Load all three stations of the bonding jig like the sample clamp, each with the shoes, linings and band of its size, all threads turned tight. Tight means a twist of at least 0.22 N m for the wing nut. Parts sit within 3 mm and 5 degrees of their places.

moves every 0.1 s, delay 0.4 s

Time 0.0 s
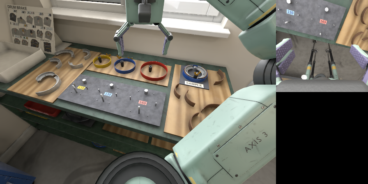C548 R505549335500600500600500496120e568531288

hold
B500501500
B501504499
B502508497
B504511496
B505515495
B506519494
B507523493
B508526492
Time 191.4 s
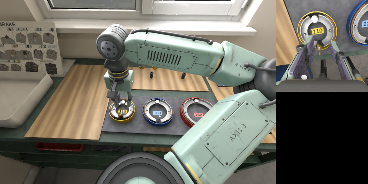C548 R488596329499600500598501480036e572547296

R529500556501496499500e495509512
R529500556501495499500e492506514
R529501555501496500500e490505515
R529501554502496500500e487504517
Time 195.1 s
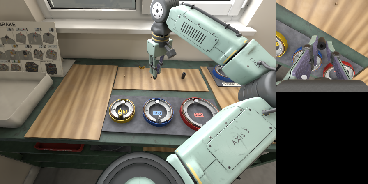C548 R522587356500600501580499560018e579549285

R502504442499465500500e510503452
R501510459499475500500e506502462
R500516476498485501500e504506478
R500513490
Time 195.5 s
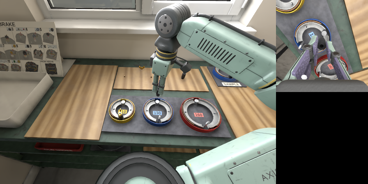C548 R523587329500600501536499593018e586549264

R500505497500498500500
hold
R500499500500500500500
R500500500
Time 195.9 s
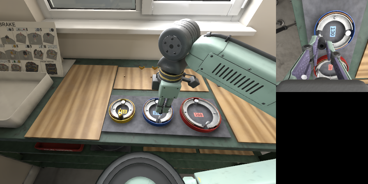C548 R523591314500600500506500600018e588550254

R499502500
R498504500
R499505500
R500505500
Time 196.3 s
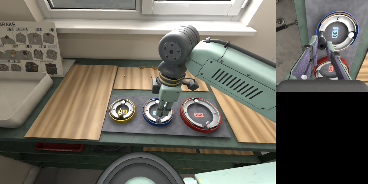C548 R523593313500600500504500600018e588551253

R500505500
R500505500
R500505500
R500505500
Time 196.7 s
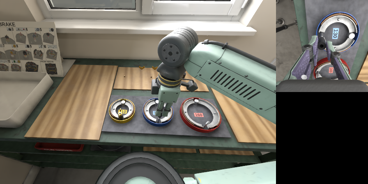C548 R523594313500600500504500600018e588552253

R500505500
R500506500
R500506500
R500505500
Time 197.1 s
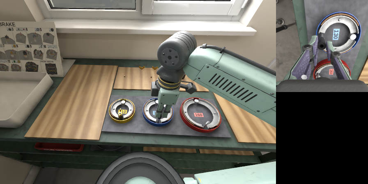C548 R523596313500600500504500600018e588553253

R500505500
R500505500e500499498
R500505500
R500505500
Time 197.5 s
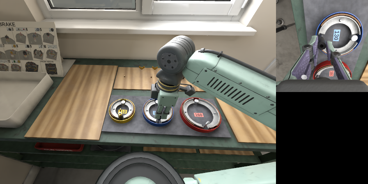C548 R523599313499600500504500600018e589555254

R500505500
R500505500
R500505500
R500505500
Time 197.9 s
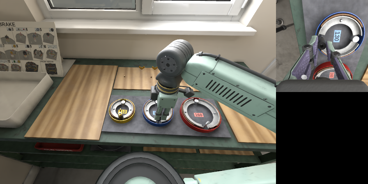C548 R523601313500600500504500600018e589555253

R500505500
R500506500
R500506500
R500505500
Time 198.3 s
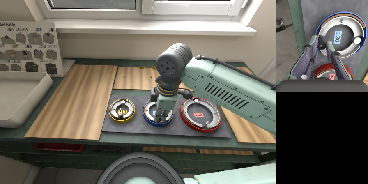C548 R523604313500600500504500600018e589556253

R500505500
R500505500
hold
hold
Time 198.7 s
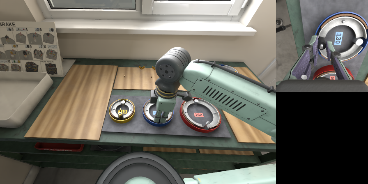C548 R523606313500600500504500600018e590558253

R500500500
hold
hold
hold
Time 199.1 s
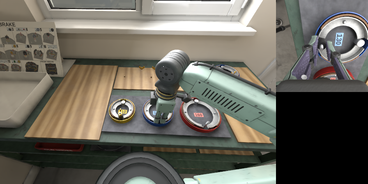C548 R523607313500600500504500600018e590558253

R500500500500500500510
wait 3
R500495500
R500484500
R500476501
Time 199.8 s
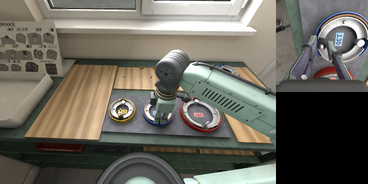C548 R523607313500600500504500600028e590558253

R500477505
R498482515500500500504e495486514
R494490532e492485530
R492496546e490489542
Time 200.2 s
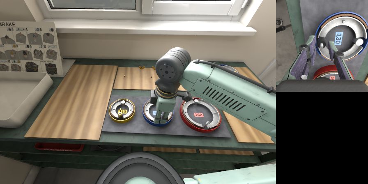C548 R523603313500600500504500600028e589556254

R490499557e486491551
R490500560e483493551
R490501560e481496549
R490501560e479498546
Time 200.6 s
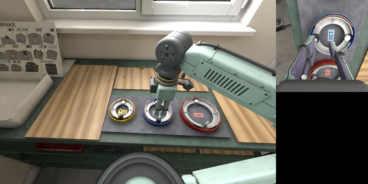C548 R521597323500600500504500600032e586551265

R490500562e476499546
R490500562e473501545
R489501561e470502544
R490501560e468503541
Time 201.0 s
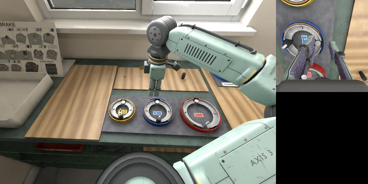C548 R517597348500600499504501600032e578549286

R490500560e465503540
R490500562e460505540
R490501561e456506538
R491504557501501500500e454507534
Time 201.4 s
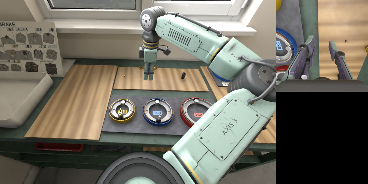C548 R513596373499600499504502600032e566549305

R492512547
R495520532
R498525517
R499523507
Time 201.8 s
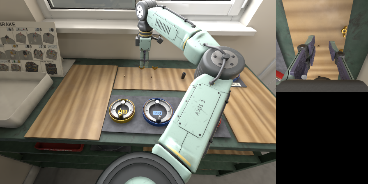C548 R509596399499600499505501600032e546552322

R500514502
hold
hold
hold
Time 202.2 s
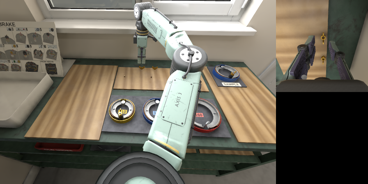C548 R507605411499600499505501600032e539557328

R502509500
R503519500
R502523500e506509498
R501520500500500500468e504506499
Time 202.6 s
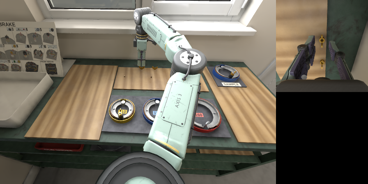C548 R507607411499600499505501600032e540558328

R500511500
R500504500
hold
hold
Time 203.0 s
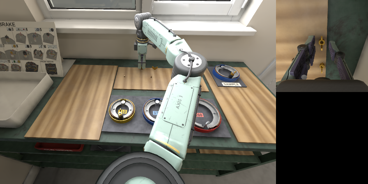C548 R507614411499600500505500600032e542561328

hold
hold
hold
hold
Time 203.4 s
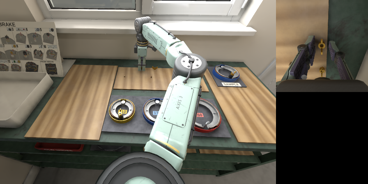C548 R508616411499600500505500600032e542562328

hold
R500498500
R500489500
R500477499
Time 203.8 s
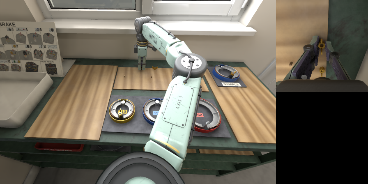C548 R508616411499600500505500600014e542562328

R501461497500498500500
R502453491500496500500e499476495
R504461475500491500500e517477485
R507476458500484500500e537484473
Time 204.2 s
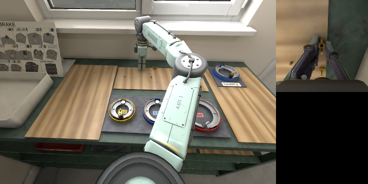C548 R508613411499600500505500600014e541560327

R509490445500479500500e547492466
R510497438499476500500e548497461
R511500435498475500500e545501459
R511501434498475500500e541503458
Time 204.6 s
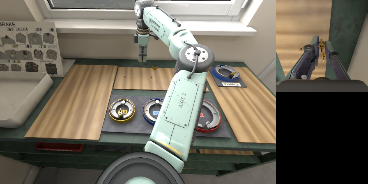C548 R509596403500600500495500600014e549551321

R510501434498475501500e536506459
R510501433498474501500e534508457
R511501435499474500500e530510457
R511501436499475500500e525497450
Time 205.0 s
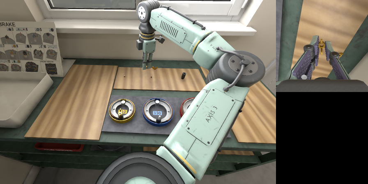C548 R513594378500600501462499593014e568550304

R510501435498475500500e522497448
R510500433498474500500e520502447
R510502434498475501500e517502442
R510504440498477501500e513505445
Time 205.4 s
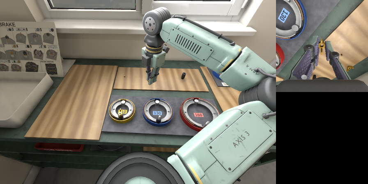C548 R517595350500600502431499572014e581552284

R507511456499483500500e508505457
R504516474499489500500e503501471
R501513488e501498484
Re500499494
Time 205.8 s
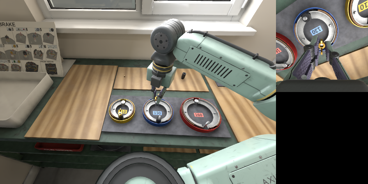C548 R522595323500600501410500543014e588553260

hold
R500500500
hold
R499502500
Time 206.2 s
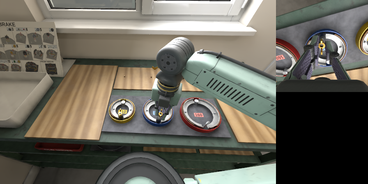C548 R523600313500600500405500530014e588553252

R499503500
R499504500
R500505500
R500505500
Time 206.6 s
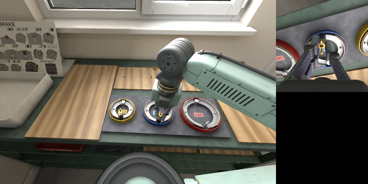C548 R523600313500600500405500531014e588553252

R500505500
R500505500
R500504500500503500500
R500502500500522500500e497486493
